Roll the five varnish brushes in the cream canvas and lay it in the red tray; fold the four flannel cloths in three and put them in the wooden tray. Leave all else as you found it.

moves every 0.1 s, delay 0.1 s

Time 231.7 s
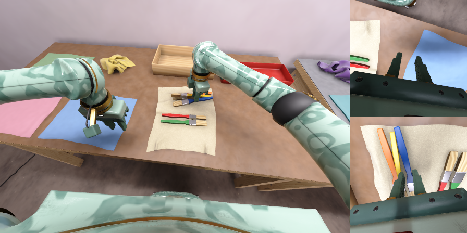C558 R523619346498600503518503402019e577571294 L452604299500600500400500510031e381550282

R500496500499501500503
R500490502499502499507
R500486505499504499500
R499485508499507499504
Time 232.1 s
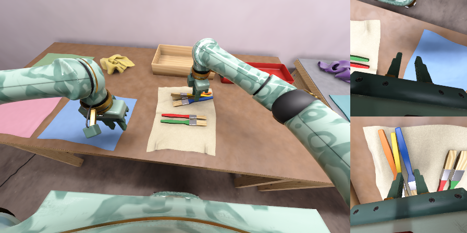C558 R523615347499600502515502401026e576568295 L452604298500600500400500510031e381550282

R499487509498508499500
R499489509498508499500
R499494506499506500500
hold
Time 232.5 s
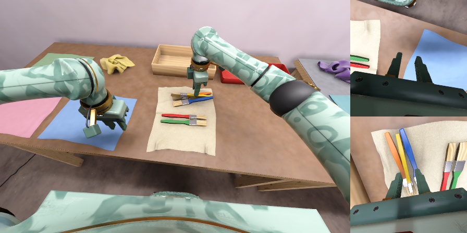C558 R523611350500600499505499400030e572564297 L452604298500600500400500510031e381550282

hold
hold
hold
R500504500
R500510500500499500497
